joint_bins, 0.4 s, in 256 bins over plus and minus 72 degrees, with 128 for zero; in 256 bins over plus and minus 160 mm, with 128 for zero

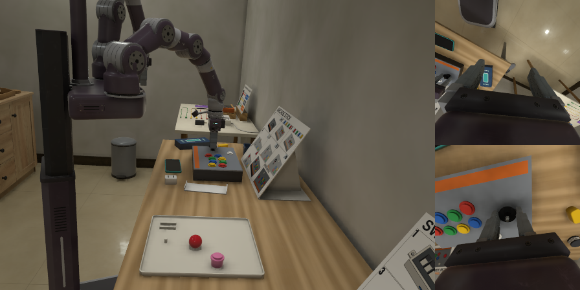R joints -28 57 34 52 -1 38 48, 486 41 940, 0 -1 -100, 33 94 -1, 37. L joints 46 7 5 138 0 30 -46, 235 373 1169, 0 0 -100, 0 100 0, 94. Torso joints 883. Base. Camera -138 -1321 1380, 41 87 -28, 91 -41 7

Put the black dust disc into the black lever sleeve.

128 132 127 126 128 127 128 0 128 128 128 128 128 128 128 255 128 128 128 128
